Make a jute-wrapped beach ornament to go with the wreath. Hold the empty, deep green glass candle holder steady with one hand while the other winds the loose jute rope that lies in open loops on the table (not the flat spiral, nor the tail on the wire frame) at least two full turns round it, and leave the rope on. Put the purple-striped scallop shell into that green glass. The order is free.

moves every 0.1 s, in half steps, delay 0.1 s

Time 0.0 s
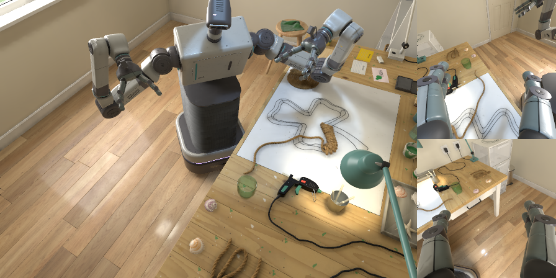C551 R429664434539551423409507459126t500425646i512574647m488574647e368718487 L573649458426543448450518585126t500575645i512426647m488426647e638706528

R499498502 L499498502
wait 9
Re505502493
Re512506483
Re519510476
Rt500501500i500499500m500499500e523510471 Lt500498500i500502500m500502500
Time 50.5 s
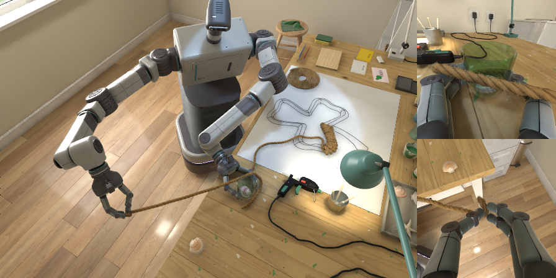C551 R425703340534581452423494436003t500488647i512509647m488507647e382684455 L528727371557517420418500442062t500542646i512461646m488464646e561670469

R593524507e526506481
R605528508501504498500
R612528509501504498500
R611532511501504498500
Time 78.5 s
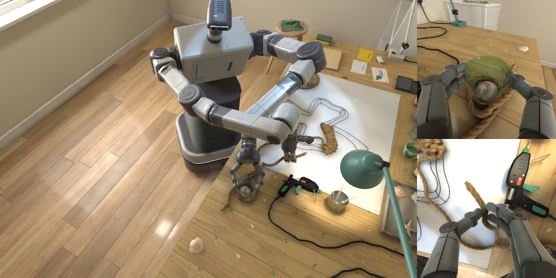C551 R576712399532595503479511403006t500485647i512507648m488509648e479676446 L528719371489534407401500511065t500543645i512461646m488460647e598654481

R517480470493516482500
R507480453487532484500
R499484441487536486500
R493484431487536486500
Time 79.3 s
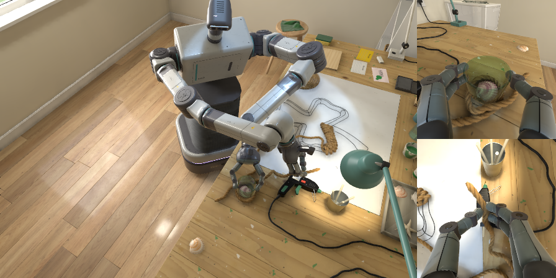C551 R578707375548584476447506415006t500485647i512507648m488509648e473676442 L528719371489534407401500511065t500543645i512461646m488460647e598654481

R467508440502536486500
R463512445504536485500
R458516445504538485500
R454516445506538485500
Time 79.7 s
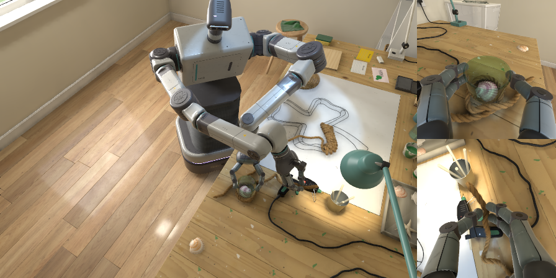C551 R571710362549580464428513432006t500485647i512507648m488509648e468678441 L528719371489534407401500511065t500543645i512461646m488460647e598654481

R455516448506536485500
R452518449506536487500
R450518454504536486500
R448516460506538485500
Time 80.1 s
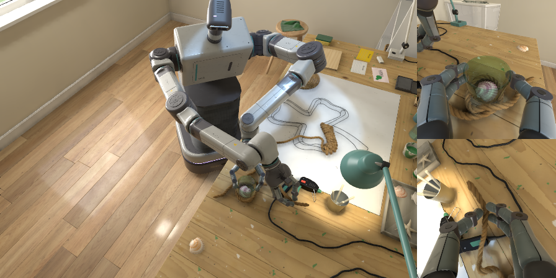C551 R562714350546577455415523453006t500485647i512507648m488509648e464680439 L528719371489534407401500511065t500543645i512461646m488460647e598654481

R444514463508538486500
R444510469509536489500
R441510475510536491500
R440510478512536492500
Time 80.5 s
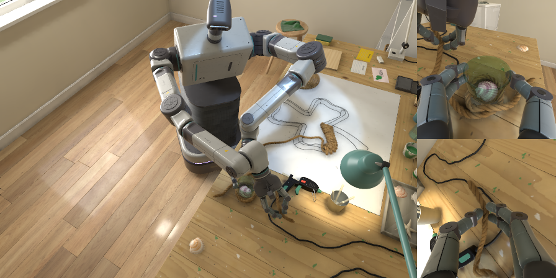C551 R551717342540576448408534479006t500485647i512507648m488509648e458681437 L528719371489534407401500511065t500543645i512461646m488460647e598654481

R440508483512536492500
R435508485512538492500
R434506487512536492500
R438506488512534492500
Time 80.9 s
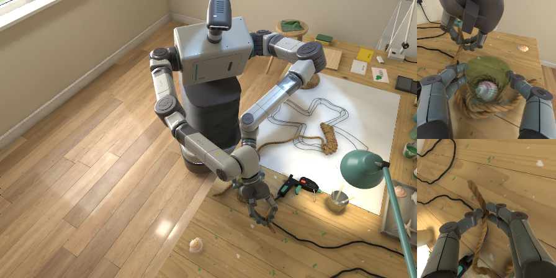C551 R538720337530579446408540506006t500485647i512507648m488509648e452681436 L528719371489534407401500512065t500543645i512461646m488460647e598654481

R444506489510530491500
R457504493509524495500
R469502495506518496500
R485498500
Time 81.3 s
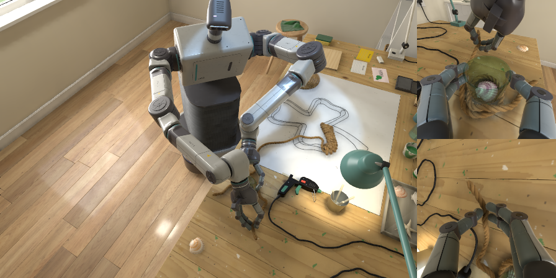C551 R528722334524581446414543526006t500485647i512507648m488509648e449681435 L528719371489534407401500511065t500543645i512461646m488460647e598654481

hold
hold
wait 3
R502494505
hold
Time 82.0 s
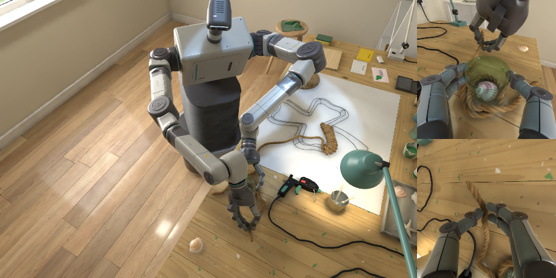C551 R527722334523581446415543529006t500485647i512507648m488509648e449681435 L528719371489534407401500511065t500543645i512461646m488460647e598654481

hold
hold
R489496506503506499500
R477496508508512497500e508508501
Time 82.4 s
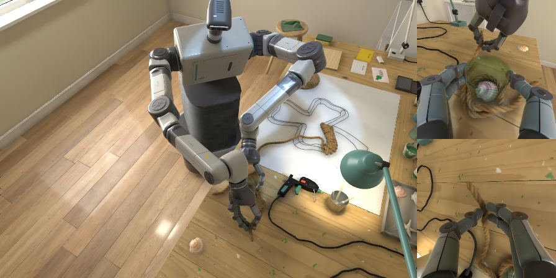C551 R526722334522582447415543530006t500485647i512507648m488509648e449680435 L528719371489534407401500511065t500543645i512461646m488460647e598654481

R464496508513520495500
R454498511518526495500
R446496514519530495500
R445494516522532494500
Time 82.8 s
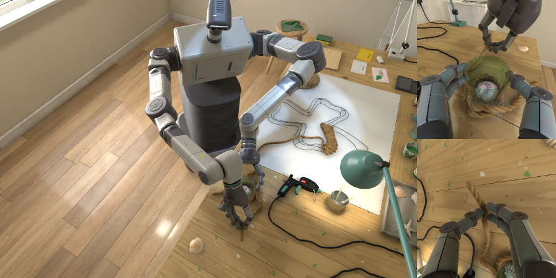C551 R518722336517586453423542548006t500485647i512507648m488509648e445681435 L528719371489534407401500511065t500543645i512461646m488460647e598654481

R446496518522532494500
R449496522522532494500
R453496523521530492500
R458496526522530490500
